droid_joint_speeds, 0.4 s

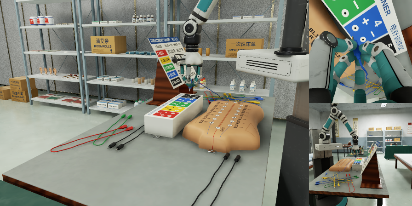R joints -41 26 122 0 32 83, 389 290 161, 0 -1 -100, 75 -66 0, 7, tips 0 -24 143, 8 -5 145, 5 4 144, -4 2 143, -9 -5 145. Torso joints 767. Base. Camera -656 827 395, 91 -31 -27, -32 -95 -1

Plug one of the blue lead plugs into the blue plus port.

[0.00, 0.05, -0.01, 0.01, -0.04, 0.00, 0.84, 0.000, 0.000, 0.000, 0.000, 0.000, 0.000, 0.000, 0.000, 0.000, 0.000, 0.000, 0.000, 0.000, 0.000, 0.000, 0.000, 0.000, 0.000, 0.000]
